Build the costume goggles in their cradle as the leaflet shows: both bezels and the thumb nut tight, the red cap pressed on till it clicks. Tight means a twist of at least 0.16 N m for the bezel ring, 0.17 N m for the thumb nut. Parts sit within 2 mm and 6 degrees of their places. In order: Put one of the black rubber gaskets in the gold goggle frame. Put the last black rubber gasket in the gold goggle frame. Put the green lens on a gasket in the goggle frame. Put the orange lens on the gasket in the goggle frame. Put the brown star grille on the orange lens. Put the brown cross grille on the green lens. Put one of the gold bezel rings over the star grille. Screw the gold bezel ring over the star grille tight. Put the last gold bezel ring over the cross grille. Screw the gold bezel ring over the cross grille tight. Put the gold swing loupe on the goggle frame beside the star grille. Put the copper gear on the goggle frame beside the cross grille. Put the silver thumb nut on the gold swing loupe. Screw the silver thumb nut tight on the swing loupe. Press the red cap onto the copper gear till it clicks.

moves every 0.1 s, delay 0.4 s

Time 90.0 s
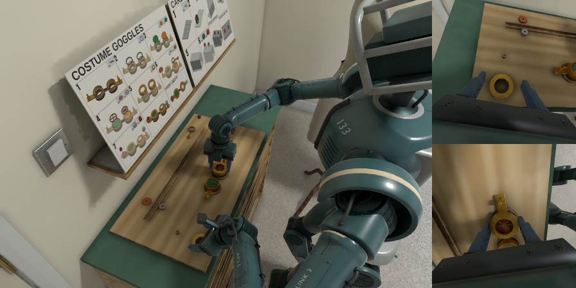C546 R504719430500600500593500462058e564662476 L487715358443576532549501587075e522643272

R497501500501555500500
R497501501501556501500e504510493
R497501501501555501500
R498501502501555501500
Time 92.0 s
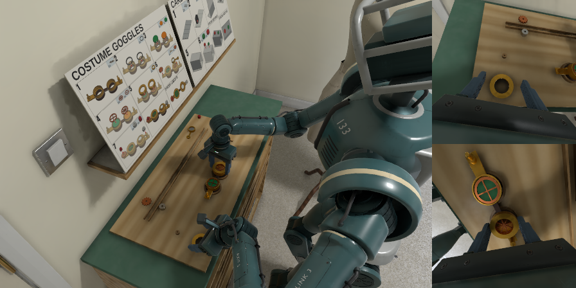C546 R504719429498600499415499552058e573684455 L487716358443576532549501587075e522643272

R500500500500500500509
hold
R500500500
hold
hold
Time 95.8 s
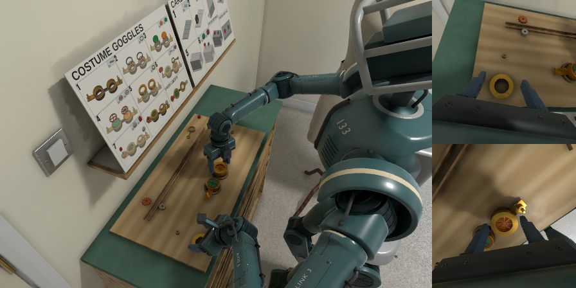C546 R504718430500600499579500561067e562656478 L487715358443576532549501587075e522643272

hold
hold
hold
hold
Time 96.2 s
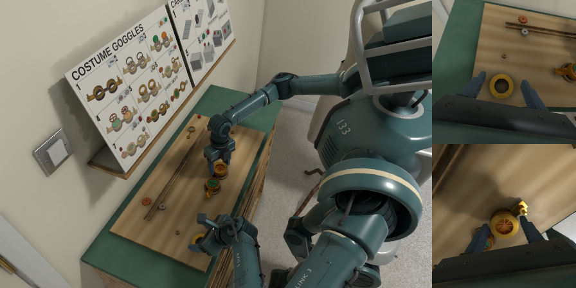C546 R504719430500600499579501561067e563657478 L487715358443576532549501587075e522643272

R500500500501514500500
R500500500501534500500
R500500500500548500500
R500500500500552499500
R500500500501553499500
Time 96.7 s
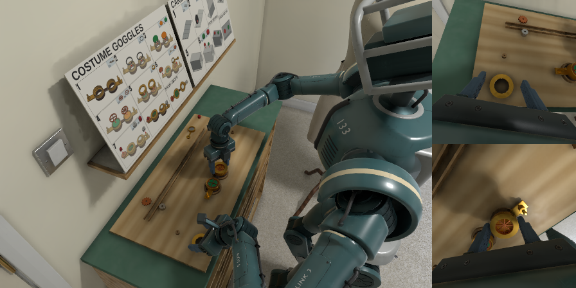C546 R504719430500600499580501560058e563657478 L487715358443576532549501587075e522643272

R500500499501554499500
R499501499501554500500
R499501500500553500500
R498501500500553500500
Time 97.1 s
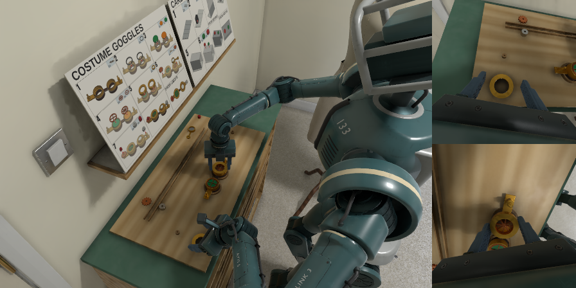C546 R504719430500600499600500497058e564660477 L487715358443576532549501587075e522643272

R498501500501553500500
R498501501501554500500
R497501501501553500500
R497501502501553500500
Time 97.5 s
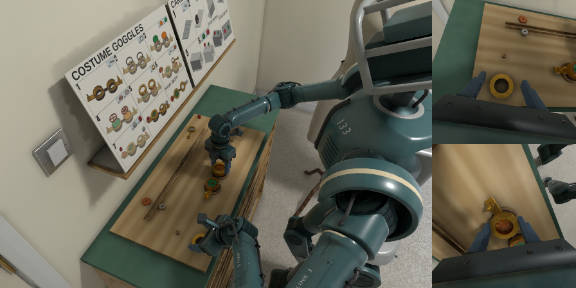C546 R505719430501600499569499428058e566665474 L487715358443576532549501587075e522643272

R497501502501554501500
R498502503502554501500
R498502503502554500500e504510491
R498502503501554500500
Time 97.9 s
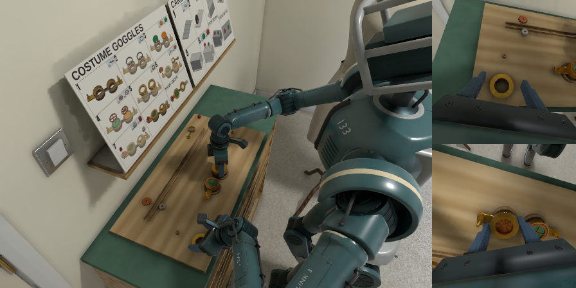C546 R505719430501600499500499400058e567670471 L487715358443576532549501587075e522643272

R499502504501553500500
R499502504502553500500
R499502504502554499500
R499502504502554499500
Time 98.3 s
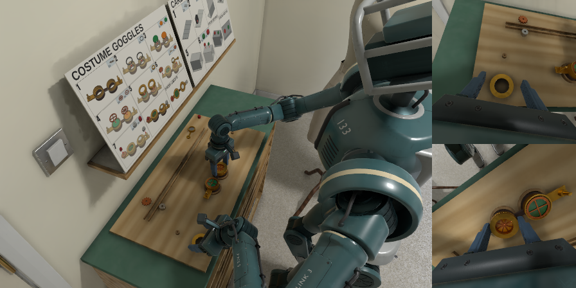C546 R504719429501600498430499428058e569675466 L487715358443576532549501587075e522643272

R500502504502554500500e505510485
R501502503502540500500e504507490
R501502503501520500500
hold
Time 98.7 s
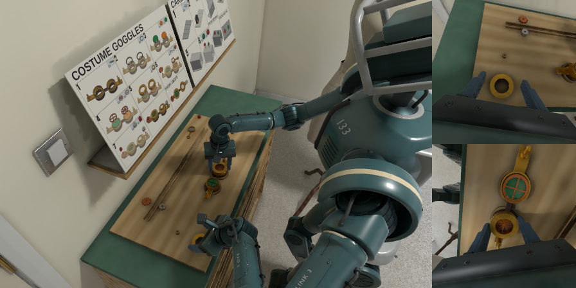C546 R504719429500600498400500497058e571680461 L487715358443576532549501587075e522643272

hold
R500500500500500500500
hold
hold
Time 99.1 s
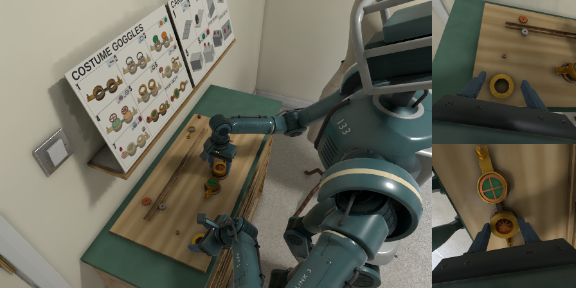C546 R504719430499600498409500542058e573684456 L487716358443576532549501587075e522643272

hold
R500500501500500500509
hold
R500500500
hold
R500499499
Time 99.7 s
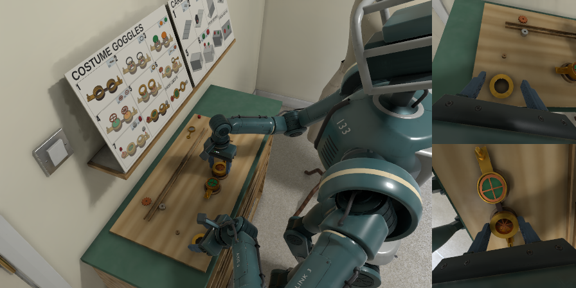C546 R504719430499600498409500542058e573684456 L487716358443576532549501587075e522643273

R500489502502499499500
R500479503503497499500
R500482502502480500500
R500493501500461500500
R499499501500450500500
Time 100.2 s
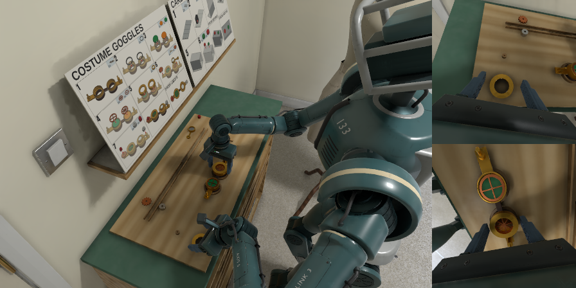C546 R504719430499600498409500542067e573684456 L487715358443576532549501587075e522643272

R499500501499447499500e495486519
R500500500499447499500
R500500501499447500500
R500500500499447500500
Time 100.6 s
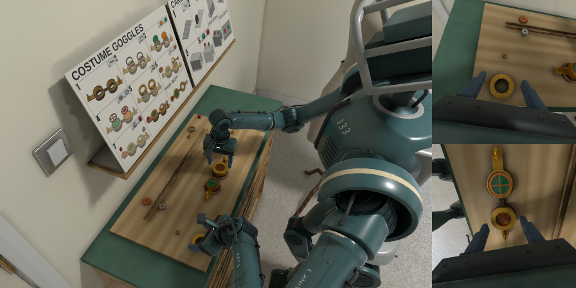C546 R504713430499600501401499516067e570680459 L487715358443576532549501587075e522643272

R500500500499447500500
R500500499499447500500
R499499500500447500500
R499499500500447500500
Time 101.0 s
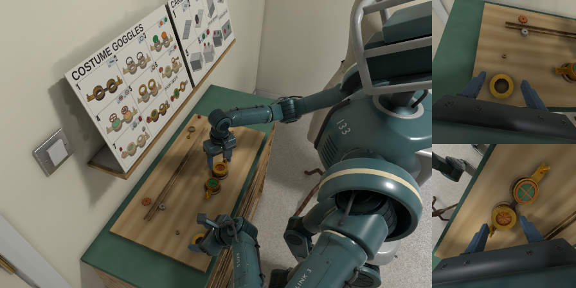C546 R504713431499600501418500442067e568675466 L487716358443576532549501587075e522643272

R500500500499447500500e496485511
R500500500499447500500
R500500500500447500500
R500500500500446500500
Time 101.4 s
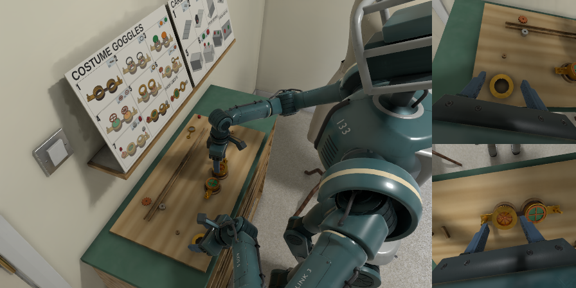C546 R504713430499600500482500402067e567670471 L487715358443576532549501587075e522643272

R500500500499447500500
R500500500499447499500
R500500500500447499500
R499499500500447500500
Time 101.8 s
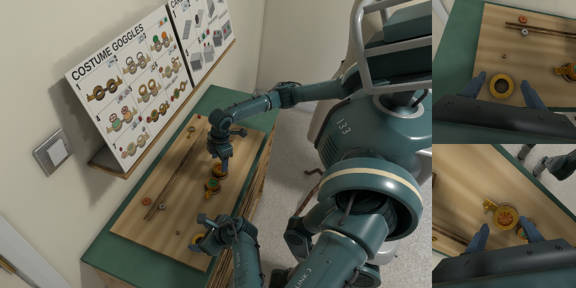C546 R504713430499600500555501417067e565665474 L487715358443576532549501587075e522643273

R500500500499447500500
R500500500499447500500
R500501500500450500500
R500505500500466500500
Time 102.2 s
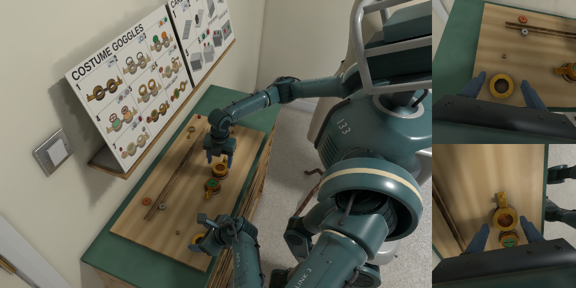C546 R504713430500600499598500479067e564660476 L487715358443576532549501587075e522643273

R500511500500486500500
R500515500
R501515500
R501510500
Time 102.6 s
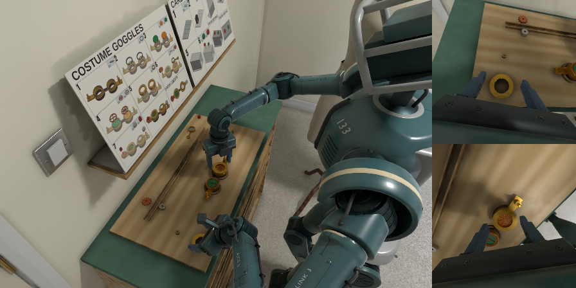C546 R504713430500600500586500551067e562656478 L487715358443576532549501587075e522643273

R500504500
hold
hold
R500500500500500500487
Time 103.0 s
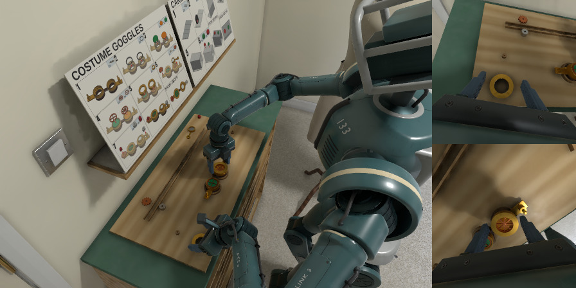C546 R504719430500600500579500562067e563658477 L487715358443576532549501587075e522643273

hold
hold
hold
hold
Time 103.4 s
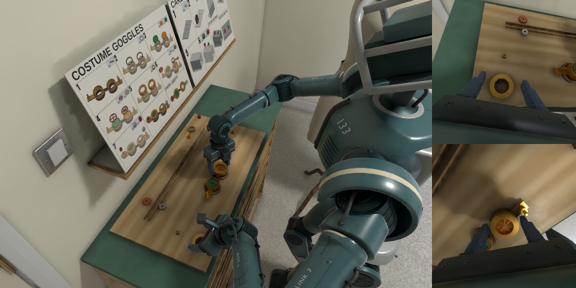C546 R504720430500600500579500561067e563659477 L487715358443576532549501587075e522643273

R500500500500503500495e499497502
R500500500500507500500
R499500500500515500500
R499500500500523500500
R499500500500527500500
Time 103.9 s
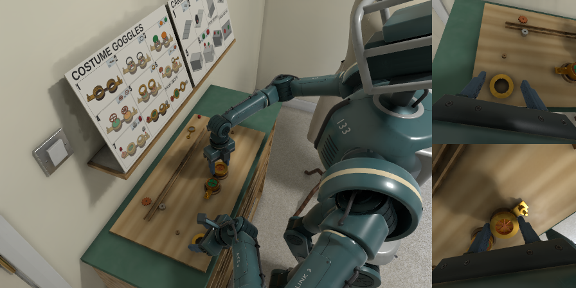C546 R504720430500600500579500561058e563659477 L487715358443576532549501587075e522643273

R499500500501528500500
R498500501501529501500
R498500501501528501500
R498500500500520501500
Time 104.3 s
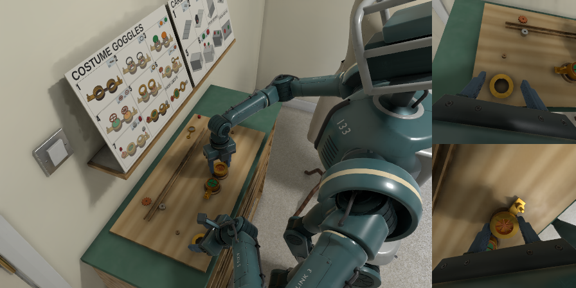C546 R504720430501600499591500541058e563659477 L487715358443576532549501587075e522643272

hold
hold
hold
hold
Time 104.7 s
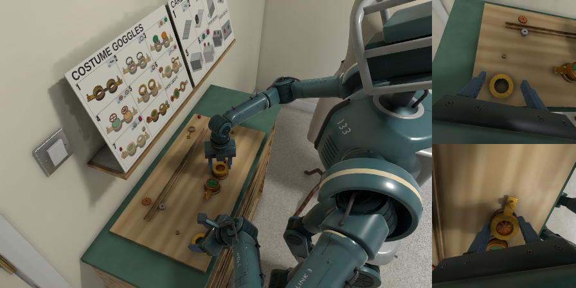C546 R505720431501600500600499505058e564661476 L487715358443576532549501587075e522643272

R500500500500500500500
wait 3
R500500500500500500514
R500500500500500500506
hold
hold
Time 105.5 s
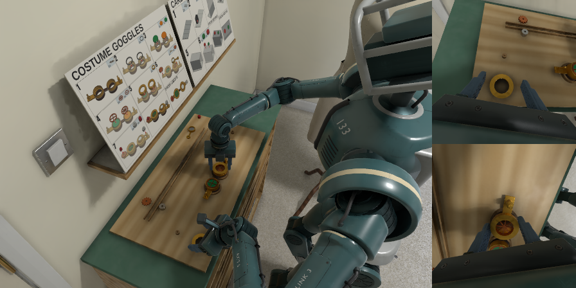C546 R505720431501600500600499501058e564661476 L487715358443576532549501587075e522643272

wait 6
R500500500500500500503
hold
R499496500
R498484499500501501500
